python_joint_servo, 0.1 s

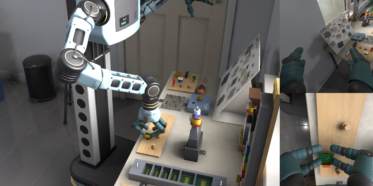R joints 50 66 -84 113 -118 68 -141, 371 -275 13, 0 0 -100, 98 22 0, 15, tips 19 -16 108, 19 15 107, -19 19 109, -19 -19 109. L joints -35 25 81 116 112 -88 15, 286 498 323, 84 -40 -36, -52 -78 -35, 112, tips 19 66 131, 19 -66 131, -19 -66 131, -19 66 131. Torso joints 705. Base. Camera 854 -1223 834, -42 75 -51, 88 48 0
right.servo_j([0.870, 1.156, -1.467, 1.966, -2.060, 1.194, -2.470])
right.gripper.move(0.015)
right.move_thumb(0.019, -0.016, 0.108)
right.move_index(0.019, 0.015, 0.107)
right.move_middle(-0.019, 0.019, 0.109)
right.move_ring(-0.019, -0.019, 0.109)
left.servo_j([-0.616, 0.440, 1.419, 2.032, 1.955, -1.542, 0.265])
left.gripper.move(0.112)
left.move_thumb(0.019, 0.066, 0.131)
left.move_index(0.019, -0.066, 0.131)
left.move_middle(-0.019, -0.066, 0.131)
left.move_ring(-0.019, 0.066, 0.131)
torso.move(0.705)
base.move(0.000, 0.000, 0.000)

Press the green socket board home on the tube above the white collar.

right.servo_j([0.870, 1.155, -1.468, 1.964, -2.060, 1.192, -2.471])
right.gripper.move(0.009)
right.move_thumb(0.019, -0.014, 0.107)
right.move_index(0.019, 0.011, 0.105)
right.move_middle(-0.019, 0.011, 0.105)
right.move_ring(-0.019, -0.012, 0.105)
